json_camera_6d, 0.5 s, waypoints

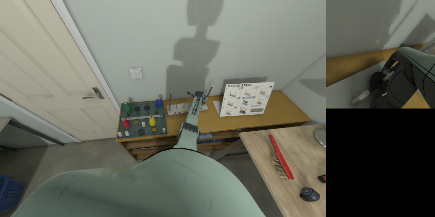R 336 -43 1050, -5 55 83, 75 -53 39, 31, tips 20 22 134, 21 90 135, 8 54 75, -13 51 68. Base. Head 24 54. Camera 865, 0 -59 -81
{"arm": {"position": [0.336, -0.043, 1.050], "rotation": [-0.662, -0.641, 0.389, 0.749, -0.533, 0.395], "gripper": 0.031, "thumb": [0.020, 0.022, 0.134], "index": [0.021, 0.090, 0.135], "middle": [0.008, 0.054, 0.075], "ring": [-0.013, 0.051, 0.068]}, "base": [0.000, 0.000, 0.000], "head": [0.420, 0.937]}

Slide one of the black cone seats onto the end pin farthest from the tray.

{"arm": {"position": [0.336, -0.036, 1.059], "rotation": [-0.661, -0.642, 0.387, 0.749, -0.535, 0.391], "gripper": 0.015, "thumb": [0.021, 0.031, 0.131], "index": [0.022, 0.081, 0.133], "middle": [0.008, 0.054, 0.075], "ring": [-0.013, 0.052, 0.069]}, "base": [0.000, 0.000, 0.000], "head": [0.420, 0.937]}
